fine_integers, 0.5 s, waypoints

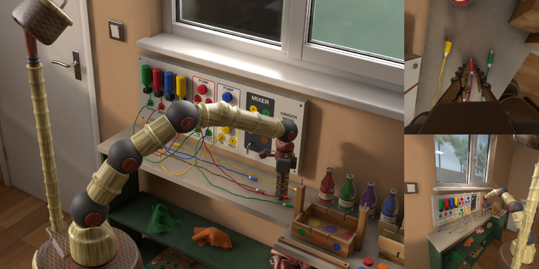R 748 -151 23, 1 1 -100, -70 -71 -1, 19. Base. Camera -512 -1530 1346, 47 73 -50, 84 -54 0
74798,-15114,2270,-28997,11890,-74,1921,0,0,0

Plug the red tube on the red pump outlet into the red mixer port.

74726,-15172,1739,-28981,11905,-76,1112,-3,2,1
